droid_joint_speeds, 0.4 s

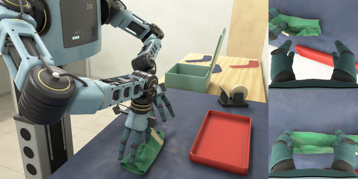R joints 57 31 -89 107 62 -87 -12, 350 -76 31, -9 -5 -99, 0 100 -5, 112, tips 19 -64 131, 19 64 131, -19 65 131, -19 -65 131. L joints 45 55 -88 131 16 -62 5, 389 98 67, 51 -26 -82, -1 95 -31, 111, tips 19 64 131, 19 -63 131, -19 -64 131, -19 64 131. Torso joints 809. Base. Camera 623 -688 485, -39 85 -35, 91 42 1

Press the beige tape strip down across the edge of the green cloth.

[0.00, 0.00, 0.00, 0.00, 0.00, 0.00, 0.00, 0.00, 0.000, 0.000, 0.000, 0.000, 0.000, 0.000, 0.000, -0.001, 0.002, 0.000, 0.000, 0.000, 0.22, -0.04, 0.01, -0.10, 0.49, -0.08, -0.25, 0.00, 0.000, 0.000, 0.000, 0.000, 0.000, 0.000, 0.000, 0.000, 0.000, 0.000, 0.000, 0.000, 0.001, 0.000, 0.000, 0.000]
